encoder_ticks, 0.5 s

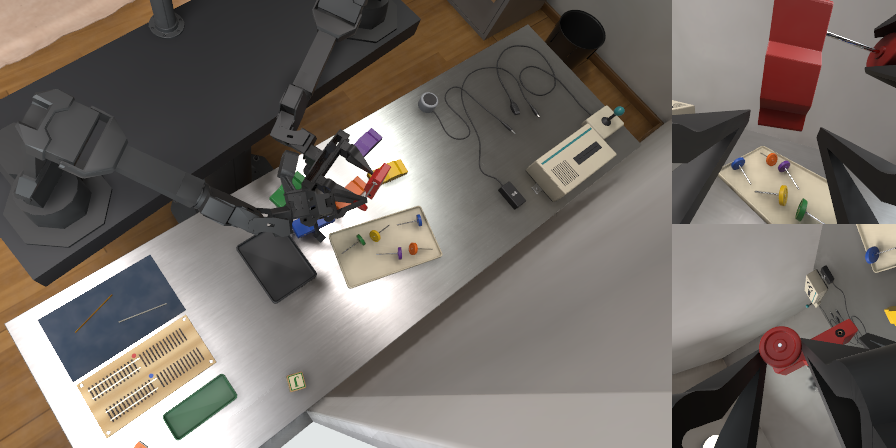R joints 33 23 94 123 37 154, 519 -48 244, 44 90 -6, -27 6 -96, 29. L joints 66 53 59 82 -83 104, 483 15 176, 97 25 8, 26 -95 -16, 57. Camera 662 -415 1057, -15 34 -93, 67 73 16
2424,2310,3116,3447,2474,3803,29,2797,2653,2718,2982,1106,3230,57

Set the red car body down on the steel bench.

2424,2310,3116,3447,2474,3804,25,2773,2649,2722,2980,1137,3230,57
